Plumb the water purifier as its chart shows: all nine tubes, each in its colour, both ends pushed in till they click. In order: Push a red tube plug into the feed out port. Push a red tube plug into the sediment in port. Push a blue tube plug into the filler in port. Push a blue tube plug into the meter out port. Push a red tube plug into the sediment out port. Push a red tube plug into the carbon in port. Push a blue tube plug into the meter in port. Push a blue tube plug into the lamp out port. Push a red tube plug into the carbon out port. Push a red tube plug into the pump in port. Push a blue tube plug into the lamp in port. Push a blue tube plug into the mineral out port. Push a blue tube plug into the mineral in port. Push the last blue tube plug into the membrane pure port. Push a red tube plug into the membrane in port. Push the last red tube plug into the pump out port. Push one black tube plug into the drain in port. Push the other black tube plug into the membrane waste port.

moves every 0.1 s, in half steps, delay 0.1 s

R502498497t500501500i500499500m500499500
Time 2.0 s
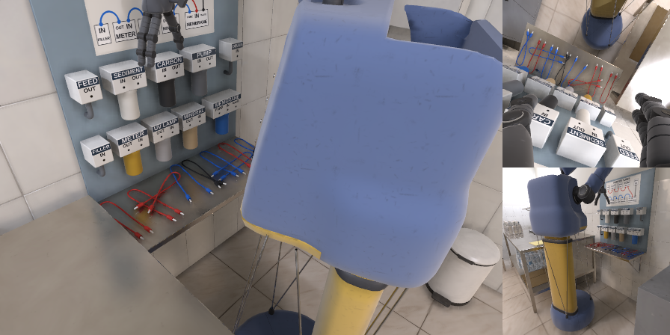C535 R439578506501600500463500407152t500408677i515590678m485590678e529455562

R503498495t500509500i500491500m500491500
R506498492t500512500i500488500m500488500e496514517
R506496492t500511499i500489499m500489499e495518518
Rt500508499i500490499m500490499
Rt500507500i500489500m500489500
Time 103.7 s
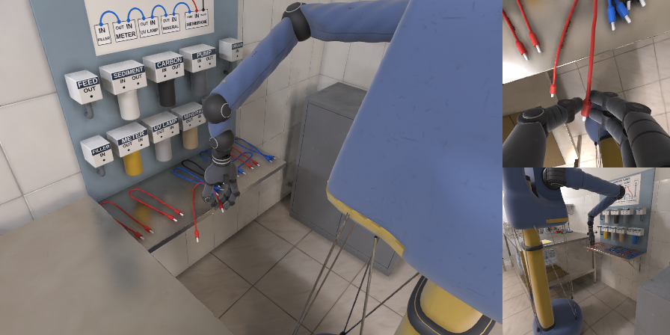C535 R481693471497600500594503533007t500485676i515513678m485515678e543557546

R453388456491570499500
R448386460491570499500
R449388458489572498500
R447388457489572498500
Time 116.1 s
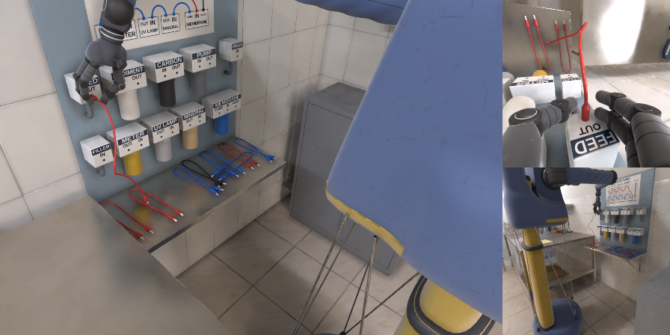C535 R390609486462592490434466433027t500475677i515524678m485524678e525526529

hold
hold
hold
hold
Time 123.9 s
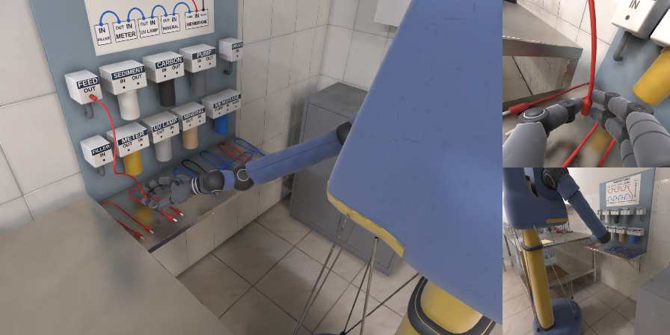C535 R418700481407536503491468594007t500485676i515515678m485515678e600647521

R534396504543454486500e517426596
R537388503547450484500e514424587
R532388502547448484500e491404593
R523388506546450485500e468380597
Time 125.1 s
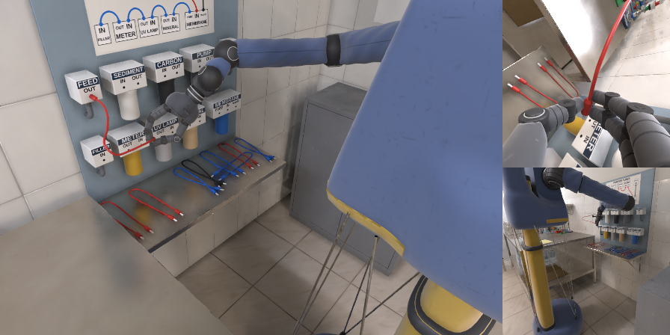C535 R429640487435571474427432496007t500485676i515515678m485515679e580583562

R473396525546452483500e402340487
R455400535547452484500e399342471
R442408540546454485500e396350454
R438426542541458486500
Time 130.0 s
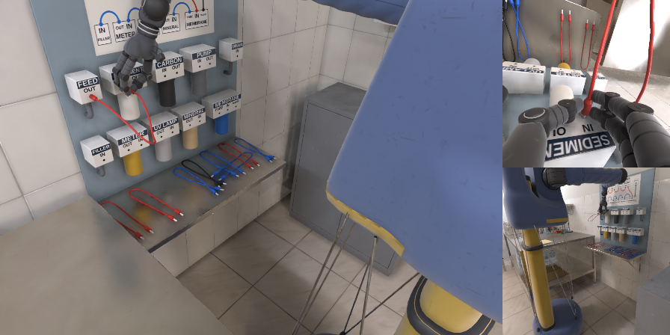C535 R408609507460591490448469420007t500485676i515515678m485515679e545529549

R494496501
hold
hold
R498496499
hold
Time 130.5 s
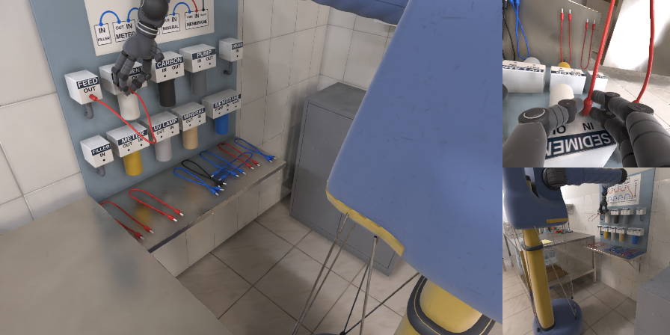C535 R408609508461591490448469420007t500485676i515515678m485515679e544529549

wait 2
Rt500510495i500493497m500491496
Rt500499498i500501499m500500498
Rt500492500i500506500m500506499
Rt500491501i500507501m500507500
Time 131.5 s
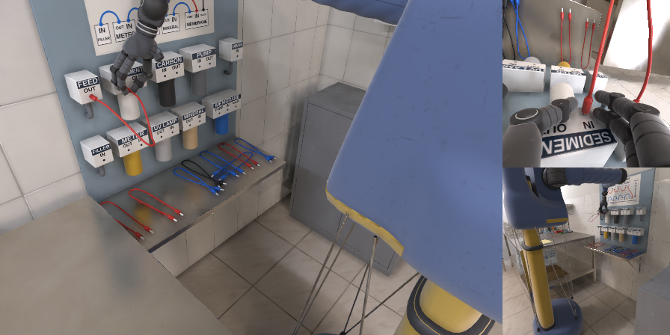C535 R407609508460591490448469420025t500476676i515523678m485522678e544529549

R510500485495516504500
R517502478494530506500t500503500i500496500m500496500
R514500483497524505500t500505500i500495500m500495500
R505498489i500495500
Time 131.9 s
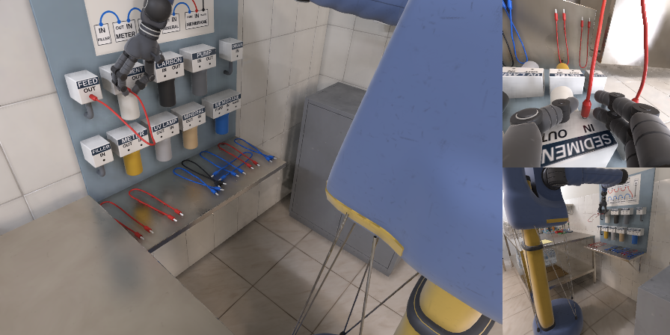C535 R409609506457590493440466427022t500477676i515522678m485522678e547532551

Rt500504500i500495500m500495500
Rt500504500i500495500m500495500
Rt500504500i500495500m500495500
Rt500501500i500495500m500501500
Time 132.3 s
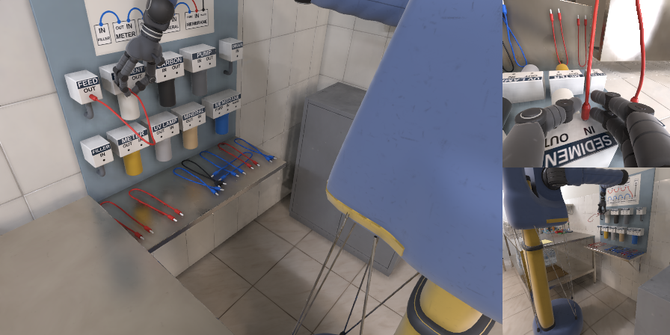C535 R410609505456590494438465430011t500482676i515516678m485516678e547532551

Rt500499500i500495500
Ri500495500
Ri500494500
Ri500494500
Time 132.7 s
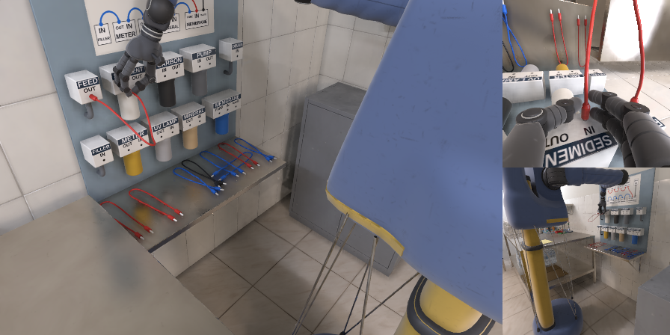C535 R410609505456590494438465430010t500482677i515511679m485517678e547532551

Ri500493499
Rt500504499i500496498m500498499
Rt500510497i500492496m500493498
Rt500515494i500488494m500489496
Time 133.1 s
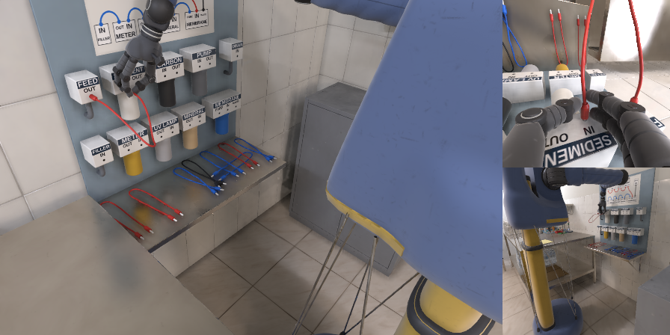C535 R410609505456590494438465430008t500482677i515508679m485516678e547532551

Rt500516493i500487494m500489496
Rm500489496
hold
Rt500512495i500490496m500491497
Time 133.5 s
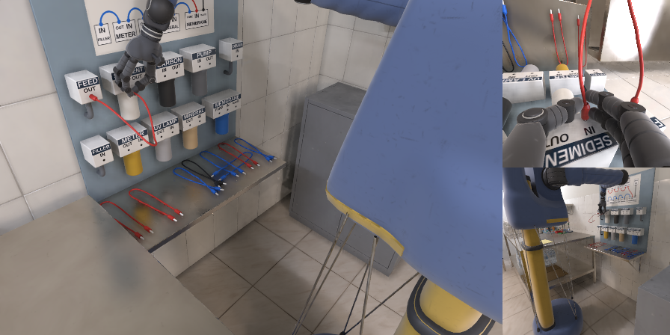C535 R410609505456590494438465430004t500484676i515507678m485514677e547532551

Rt500508497i500493497m500495498
Rt500506498i500494498m500496499
Rt500508497i500493497m500495498
Rt500510496i500492497m500493498
R501500496t500512495i500490496m500492497
Rt500513494i500489495m500491496
Rt500515494i500488495m500490496
Rt500515493i500488494m500489496
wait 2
R498496496496502495500
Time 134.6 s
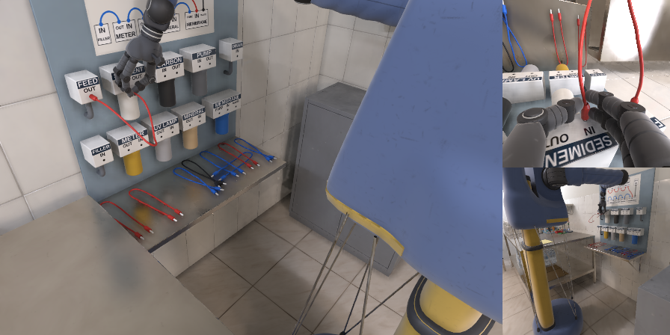C535 R410609505456590494438465430004t500484676i515506678m485514677e547532551

R495494497491504492500
R493494500493504493500t500512495i500490496m500491497
R489496505t500511495i500491496m500492497
R487498508t500513495i500490496m500491497
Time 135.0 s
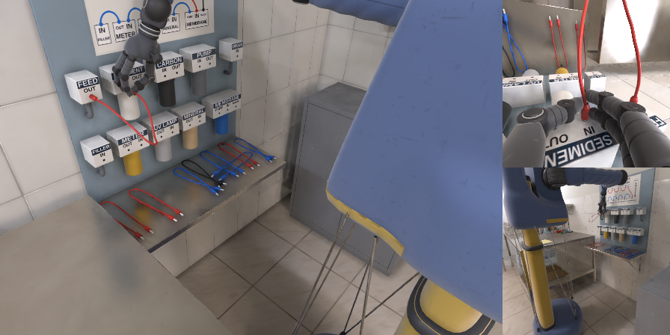C535 R409609505460591491435464433004t500484676i515506678m485514677e545532549

R486500510t500514494i500489495m500490496
R489500509t500515494i500488495m500489496
hold
R493498503
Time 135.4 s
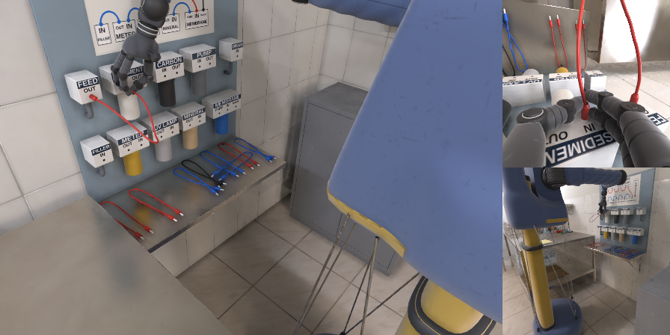C535 R408609506460591491435465433004t500484676i515506678m485514677e544532548

hold
hold
R498498499
R503498495i500489495
Rt500509496i500496497m500495498
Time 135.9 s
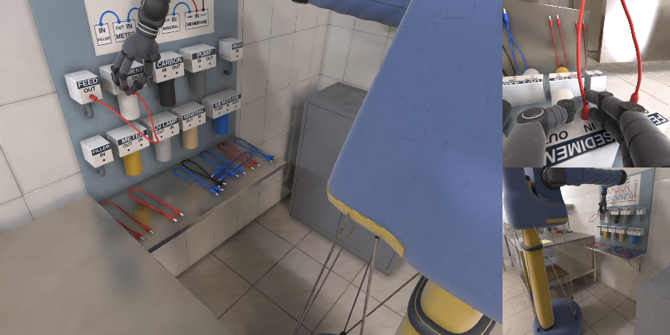C535 R408609506460591491435465433004t500484676i515506678m485514677e544532549

R503498495t500499499i500508499m500503500
R502498494t500492500i500517500m500509501
Rt500490501i500516500m500510501
Rt500491501
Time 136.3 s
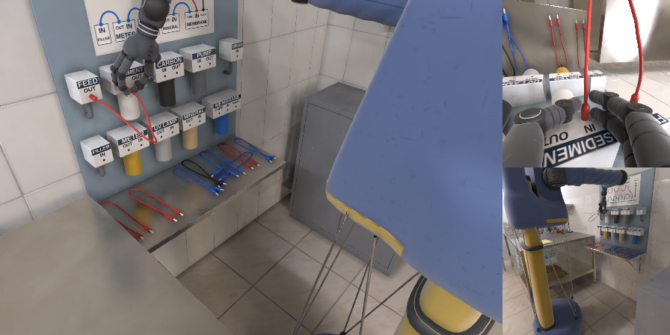C535 R408609506460591491435465433016t500480676i515517678m485519678e545532549

Rt500496500i500505500m500503500
Rt500499500i500501500
Rt500501500
hold
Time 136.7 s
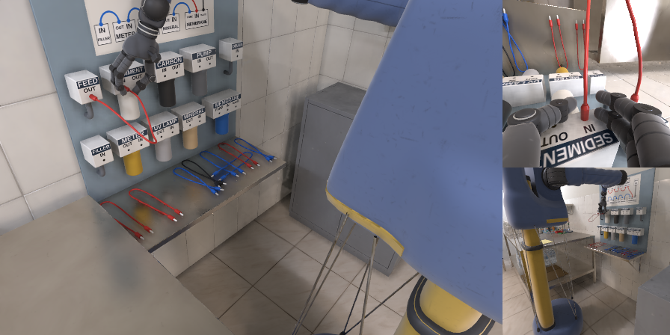C535 R408609506460591491435465433028t500474676i515524678m485524678e545532549

hold
hold
hold
hold
R509488494i500499500e503490502
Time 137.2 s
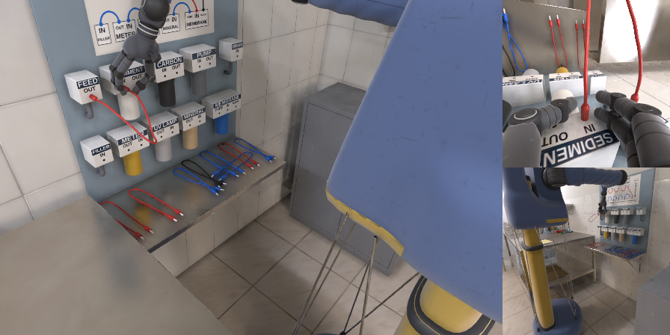C535 R408609506460591491435465433027t500474677i515524678m485524678e545532549

R522476493503496499500i500501500
R542466492504486498500t500503499i500498499m500497499
R561462493507472497500t500502500i500498500m500498500
R577466497511454495500t500503499m500497499e547438527
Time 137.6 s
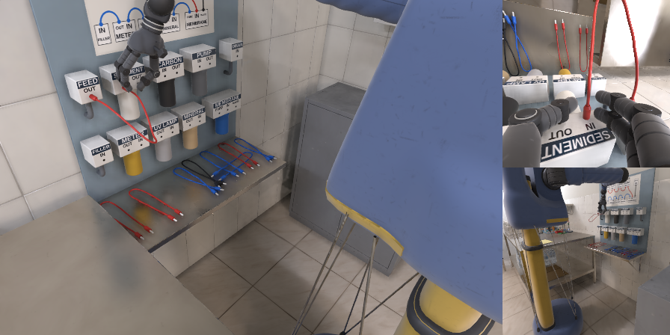C535 R414604505461592490439466428025t500476676i515524677m485523678e548529551

R591474501514438493500t500501501m500499501e554424527
R594482503516428491500t500502500i500499500m500498500e548440522
R593498505516422491500t500499500i500501500m500501500e538464519
R584522508516420491500t500499500i500499500m500501500e530472513
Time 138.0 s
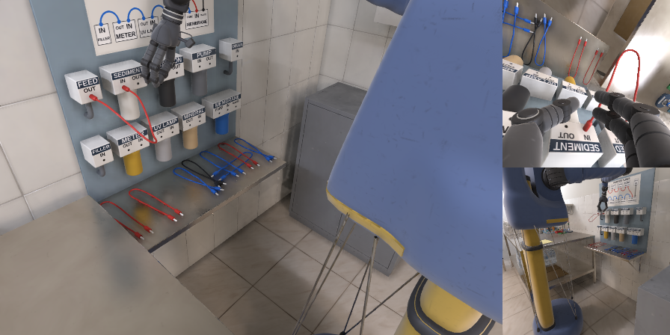C535 R436600506472595484483479404021t500478676i515522678m485521678e561514558

R574548512517420492500m500501500e519488508
R563576511519418493500i500499500e505504503
R554602513518418495500e494518501
R549616514515420496500e489522498
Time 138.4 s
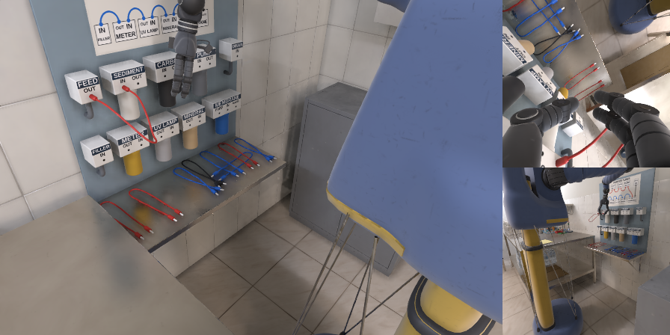C535 R449612509483597483533490406023t500477676i515521678m485522678e564513560

R548618515517422497500
R548618515517420497500
R549618514518420498500
R544620513517420500500
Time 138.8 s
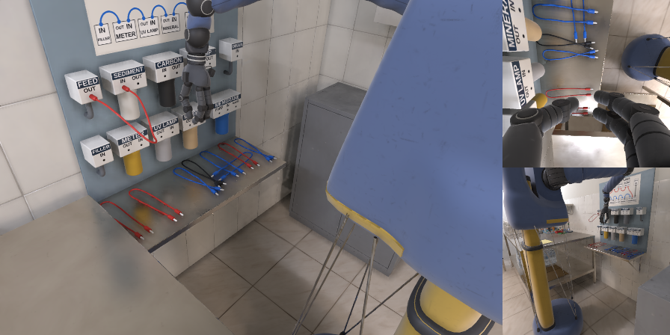C535 R459638513494599488579497439023t500477676i515521678m485522678e561517559

R540620515514420500500e475528488
R528624519513420499500
R515622520512420501500
R504624522509420501500
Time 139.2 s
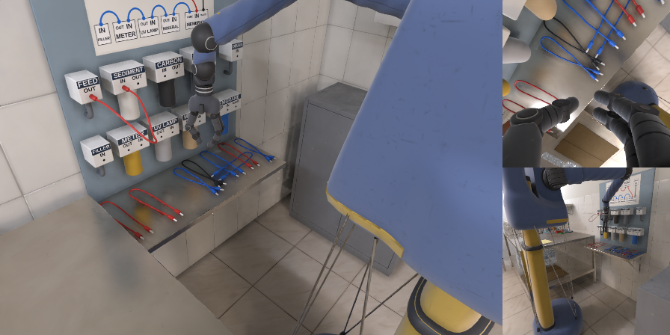C535 R467667518500600496600500500023t500477676i515521678m485522678e554525555

R495626525508420503500
R487624527505422503500e454554471
R485624526505422503500
R483608525503430502500e474586478
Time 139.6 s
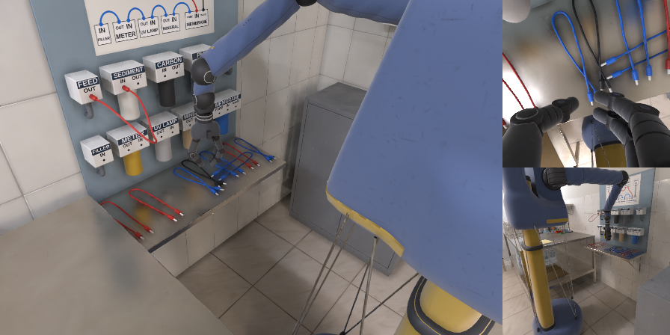C535 R465691523501600499588500548023t500477676i515521678m485522678e547534551

R485596522503440502500e500608493
R490568518502458501500e514594500
R494542508502474501500e508570498
R496516502e506540499
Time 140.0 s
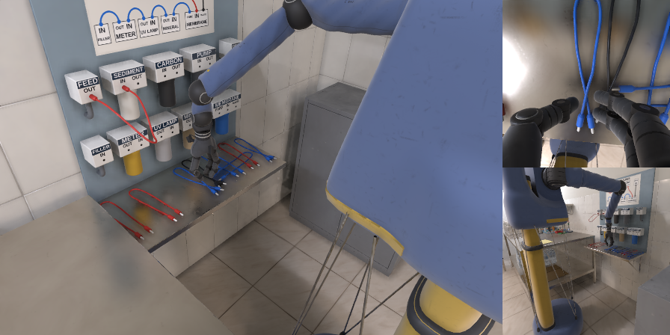C535 R463709528501600500563500578023t500477676i515521678m485522678e544551548

Re501518498
hold
hold
R499508497
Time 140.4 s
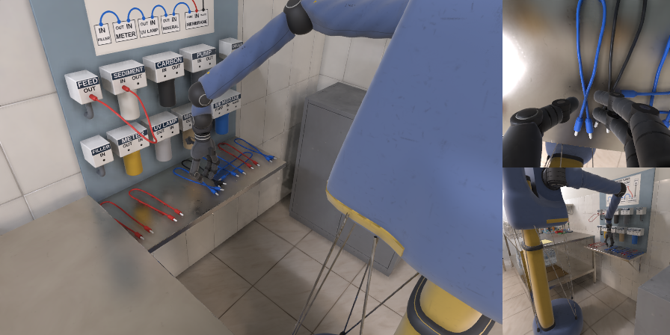C535 R462711528500600500561499580023t500477676i515521678m485522678e545556548

R498516496499498502500
R497526493
R497528493
R499524494
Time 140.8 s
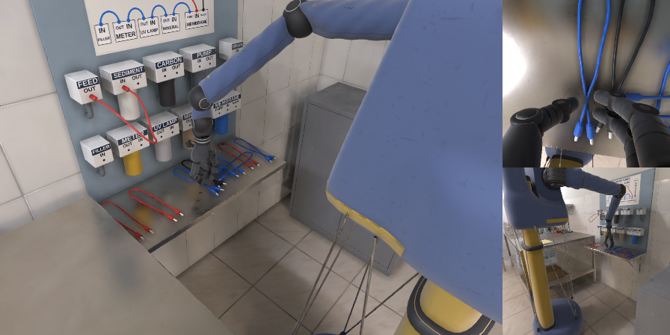C535 R462715527500600500560500580023t500477676i515521678m485522678e545558547

R499514497
R501506498
hold
Rt500504500i500496500m500496500
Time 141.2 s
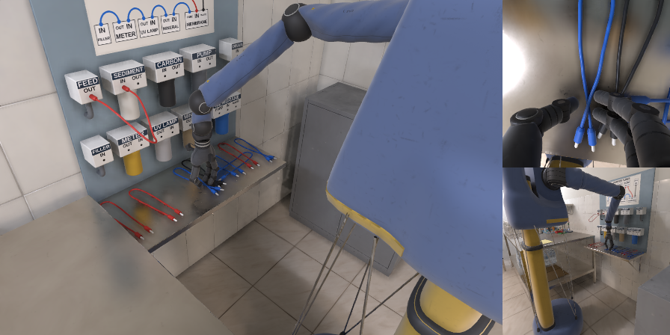C535 R462718527500600500560500580022t500477676i515521678m485522678e544561546

hold
Rt500504500i500496500
Rt500504500i500496500m500496500
Rt500504500i500496500m500496500
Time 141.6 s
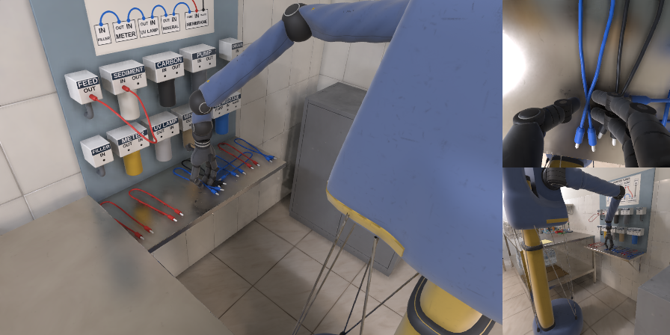C535 R462718527499600500560501580015t500480676i515517678m485518678e544561546

Rt500504500i500496500m500496500
Rt500504500i500496500m500496500
Rt500504500i500496500m500496500
Rt500504500i500496500m500496500
